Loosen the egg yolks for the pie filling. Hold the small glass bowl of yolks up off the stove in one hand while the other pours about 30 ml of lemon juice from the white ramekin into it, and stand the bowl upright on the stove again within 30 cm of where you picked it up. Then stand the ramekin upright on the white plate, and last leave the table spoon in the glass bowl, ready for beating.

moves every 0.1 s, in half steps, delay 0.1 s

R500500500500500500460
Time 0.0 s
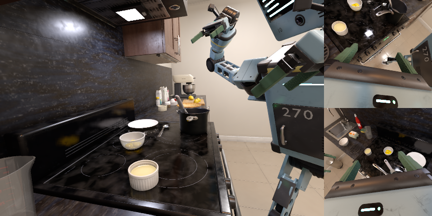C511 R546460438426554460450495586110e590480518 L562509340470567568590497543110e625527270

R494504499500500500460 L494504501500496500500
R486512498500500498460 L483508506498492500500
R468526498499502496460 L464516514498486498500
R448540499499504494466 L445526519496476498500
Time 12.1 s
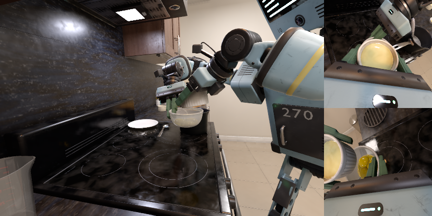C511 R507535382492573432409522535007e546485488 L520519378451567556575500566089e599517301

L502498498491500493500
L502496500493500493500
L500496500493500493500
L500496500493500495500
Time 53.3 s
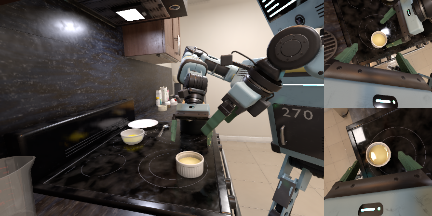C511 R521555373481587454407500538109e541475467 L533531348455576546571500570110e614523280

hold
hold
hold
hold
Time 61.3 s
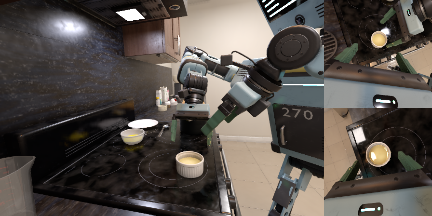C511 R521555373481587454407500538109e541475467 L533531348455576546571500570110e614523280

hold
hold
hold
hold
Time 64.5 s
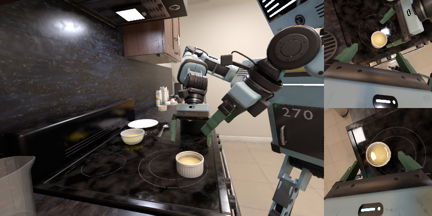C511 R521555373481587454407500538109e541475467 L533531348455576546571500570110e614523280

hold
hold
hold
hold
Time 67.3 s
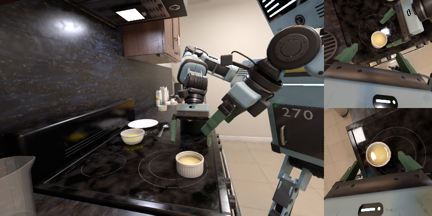C511 R521555373481587454407500538109e541475467 L533531348455576546571500570110e614523280

hold
hold
hold
hold
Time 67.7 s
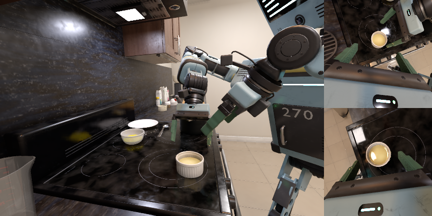C511 R521555373481587454407500538109e541475467 L533531348455576546571500570110e614523280

hold
hold
hold
hold
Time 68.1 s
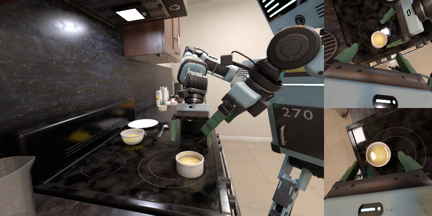C511 R521555373481587454407500538109e541475467 L533531348455576546571500570110e614523280

hold
hold
hold
hold
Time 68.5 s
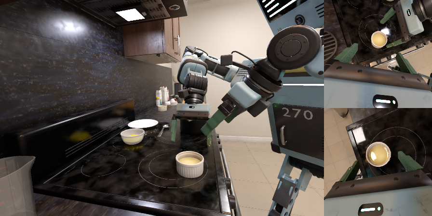C511 R521555373481587454407500538109e541475467 L533531348455576546571500570110e614523280

hold
hold
hold
hold
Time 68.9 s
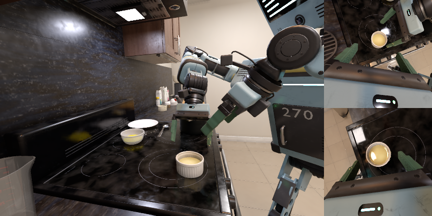C511 R521555373481587454407500538109e541475467 L533531348455576546571500570110e614523280

hold
R499506494500504500500
R496514485502508500500
R491526475502516498500e482514463
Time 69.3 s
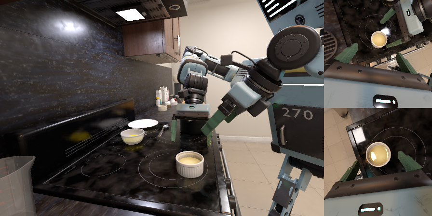C511 R520555372481587454408500539109e541474466 L533531348455576546571500570110e614523280

R488536466504522499500e471538458
R489550472504522499500e469552462
R492558483502518498500e473554472
R497554494500514500500e480548481
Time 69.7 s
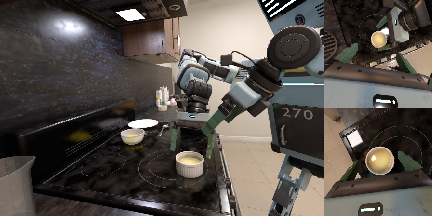C511 R518565366475588460415500553109e534484457 L533532348455576546571500570110e614523280

R498544498500508500500
R500534500500504500500
R500524500
R500512500
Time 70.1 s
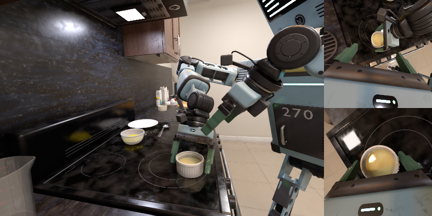C511 R518573365473589462418500557109e533489454 L533531348455576546571500570110e614523280

hold
hold
R500500500500500500460
R500500500500500500460
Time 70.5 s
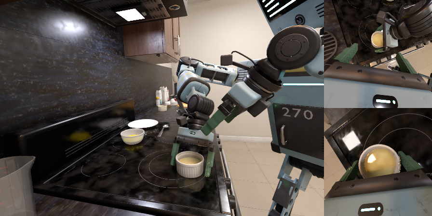C511 R518575365473589462418500557109e532489454 L533531348455576546571500570110e614523280

R500500500500500500460
R502500500500500500490
R502498500500500500490
R500492500500500500490
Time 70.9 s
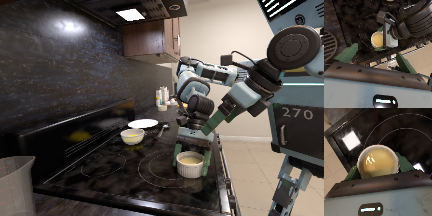C511 R518575365473589462418500557089e532489454 L533531348455576546571500570110e614523280

R498480502
R495462505500502500500
R489448511500506500500
R473446525500516500500
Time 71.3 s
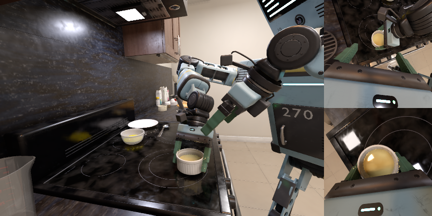C511 R518571366473589462419500558089e533487455 L533531348455576546571500570110e614523280

R456452541500524500500
R445460551500530500500
R443468555500532500500
R442472557500532500500e510500534
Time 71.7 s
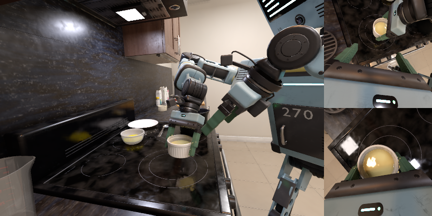C511 R509560374467589467429500571089e536483463 L533531348455576546571500570110e614523280

R441470555500532500500e508504531
R443470555500532500500
R443470555500534500500
R444472557500534500500
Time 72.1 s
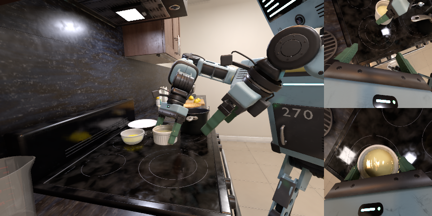C511 R496554386461589476448500586089e538482470 L533531348455576546571500570110e614523280

R444472557502532500500
R446474558502532500500
R450476560500532500500
R454480563500532502500e506504517
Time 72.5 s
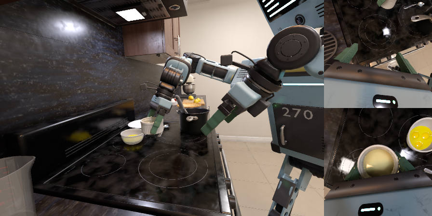C511 R484549399456589487471500596089e540481473 L533531348455576546571500570110e614523280

R457484565500532502500e504508517
R463488568500532500500
R467490568500532500500
R471498571500534500500
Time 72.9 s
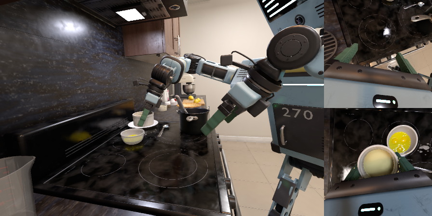C511 R474545413454589498495500600089e541482477 L533531348455576546571500570110e614523280

R473500573500532500500
R478504578500532500500
R484506579500532500500
R488512581502532500500e509518527
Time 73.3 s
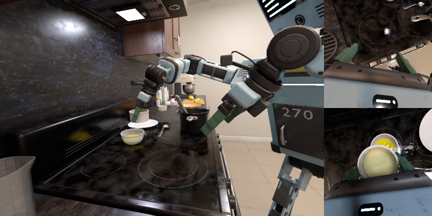C511 R468546431455589510523500597089e543484483 L533531348455576546571500570110e614523280

R491514584502532500500
R495520588500532500500
R495518588500532500500
R497520588500534500500
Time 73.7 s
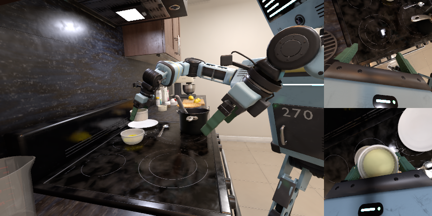C511 R466549447458589520543500590089e545487487 L533531348455576546571500570110e614523280

R497520584500534500500
R497522586500532500500
R497520586500532500500
R499520587500532500500
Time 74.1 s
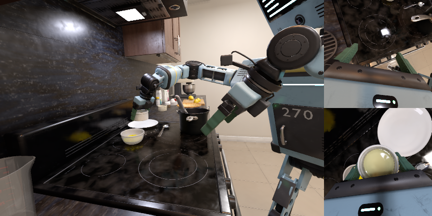C511 R465554467465589529565500576089e547491492 L533531348455576546571500570110e614523280

R499520587502532500500e506520515
R497522586502532500500e503522510
R498522582500532500500
R499518572500528500500
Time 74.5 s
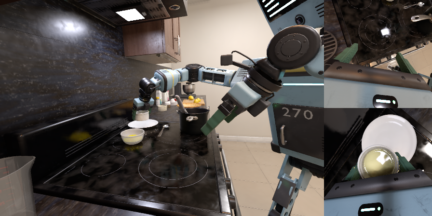C511 R464559486473589538581500558089e548495495 L533531348455576546571500570110e614523280

R499512558500522500500
R501508540500516500500
R501504524500510500500
R500500512
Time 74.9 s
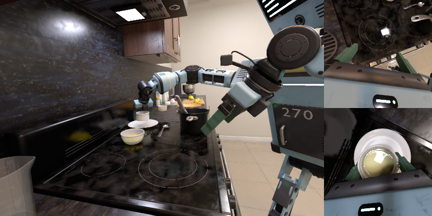C511 R464563500481589541591500542089e548497495 L533531348455576546571500570110e614523280

hold
hold
hold
hold
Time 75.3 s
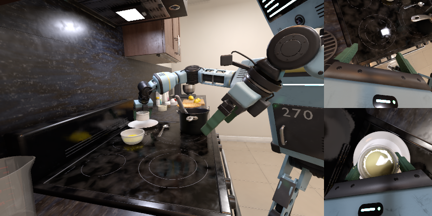C511 R464563501481589542591500541089e548497495 L533531348455576546571500570110e614523280

hold
hold
hold
hold
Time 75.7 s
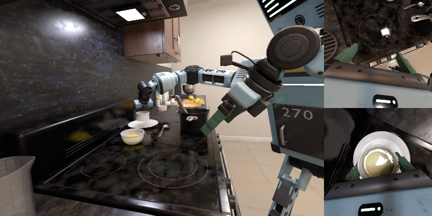C511 R464563501481589542591500542089e548497495 L533531348455576546571500570110e614523280

hold
hold
hold
hold
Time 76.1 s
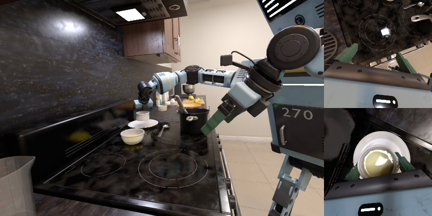C511 R464563501481589542591500542089e548497495 L533531348455576546571500570110e614523280

hold
hold
hold
hold
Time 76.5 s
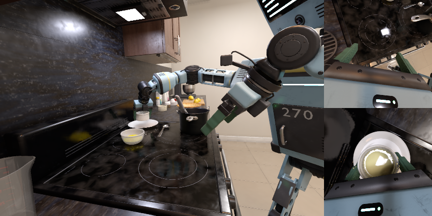C511 R464563501481589542591500542089e548497495 L533531348455576546571500570110e614523280

hold
hold
hold
hold
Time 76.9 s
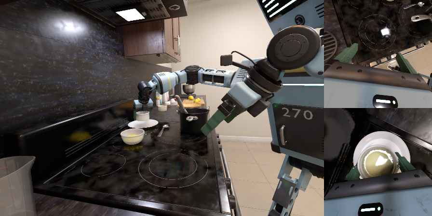C511 R464563501481589542591500542089e548497495 L533531348455576546571500570110e614523280

hold
hold
hold
hold
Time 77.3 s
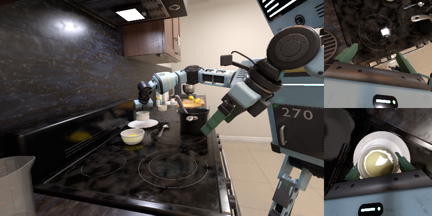C511 R464563501481589542591500542089e548497495 L533531348455576546571500570110e614523280

hold
hold
hold
hold
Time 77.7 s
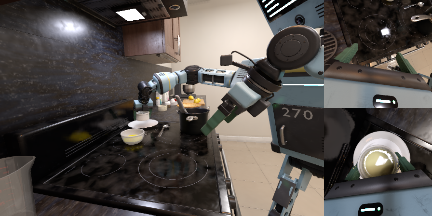C511 R464563501481589542591500542089e548497495 L533531348455576546571500570110e614523280

hold
hold
hold
hold
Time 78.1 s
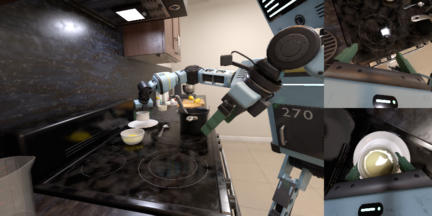C511 R464563501481589542591500542089e548497495 L533531348455576546571500570110e614523280

hold
hold
hold
hold
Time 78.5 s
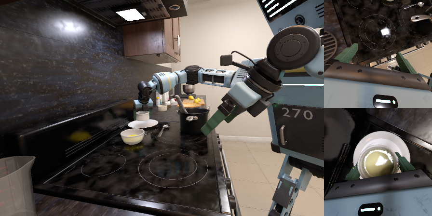C511 R464563501481589542591500542089e548497495 L533531348455576546571500570110e614523280

hold
hold
hold
hold
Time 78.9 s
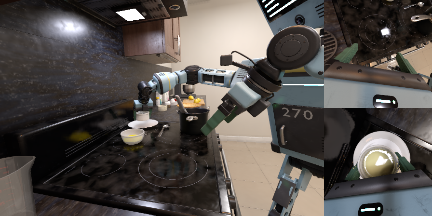C511 R464563501481589542591500542089e548497495 L533531348455576546571500570110e614523280

hold
hold
hold
hold
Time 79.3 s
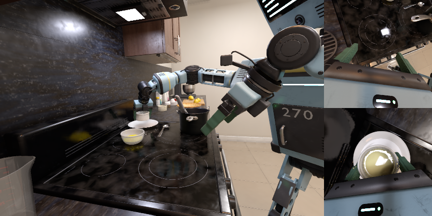C511 R464563501481589542591500542089e548497495 L533531348455576546571500570110e614523280

hold
hold
hold
hold
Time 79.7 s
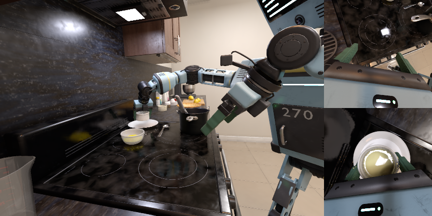C511 R464563501481589542591500542089e548497495 L533531348455576546571500570110e614523280

hold
hold
hold
hold
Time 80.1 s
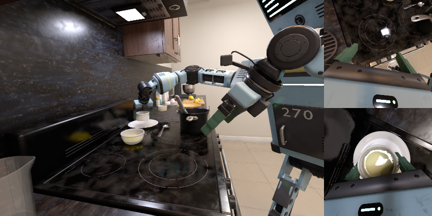C511 R464563501481589542591500542089e548497495 L533531348455576546571500570110e614523280

hold
hold
hold
hold
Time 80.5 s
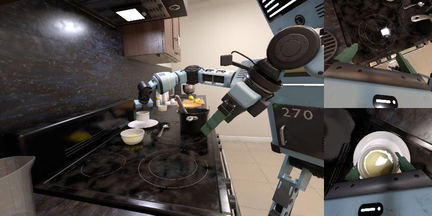C511 R464563501481589542591500542089e548497495 L533531348455576546571500570110e614523280

hold
hold
hold
hold
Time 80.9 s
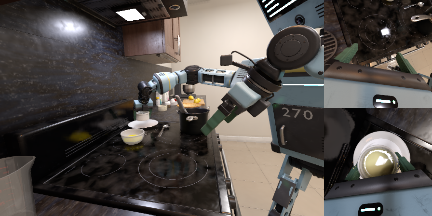C511 R464563501481589542591500542089e548497495 L533531348455576546571500570110e614523280

hold
hold
hold
hold
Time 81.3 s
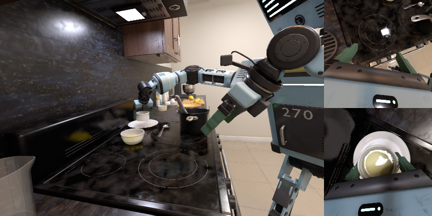C511 R464563501481589542591500542089e548497495 L533531348455576546571500570110e614523280

hold
hold
hold
hold
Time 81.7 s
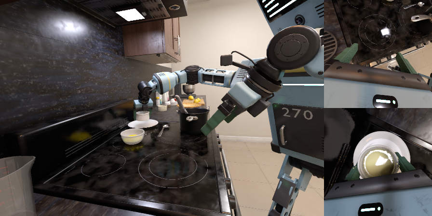C511 R464563501481589542591500542089e548497495 L533531348455576546571500570110e614523280

hold
hold
hold
hold
